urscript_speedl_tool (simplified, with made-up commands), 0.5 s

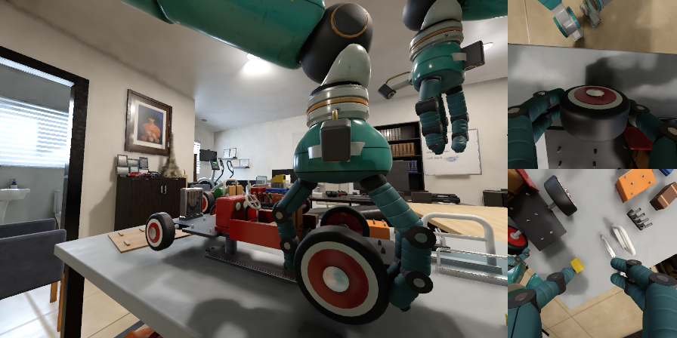R 297 -62 264, 0 100 0, 87 0 49, 48, tips 0 -33 145, 12 32 147, -12 32 147. L 87 88 178, 0 100 0, -87 -1 49, 75, tips 0 49 145, 12 -43 146, -12 -44 146. Base. Camera 154, 0 -7 100, 100 0 0

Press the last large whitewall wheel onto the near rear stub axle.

right: speedl(in_tool([0.000, 0.000, 0.000, 0.00, 0.00, 0.00]), a=5)
right: rq_move(158)
right: set_thumb([0.000, 0.000, 0.000])
right: set_index([0.000, 0.000, 0.000])
right: set_middle([0.000, 0.000, 0.000])
left: speedl(in_tool([0.007, 0.000, 0.002, 0.00, 0.00, 0.00]), a=5)
left: rq_move(93)
left: set_thumb([0.000, 0.092, 0.020])
left: set_index([0.000, -0.073, 0.014])
left: set_middle([0.000, -0.073, 0.014])
set_base([0.000, 0.000, 0.001])
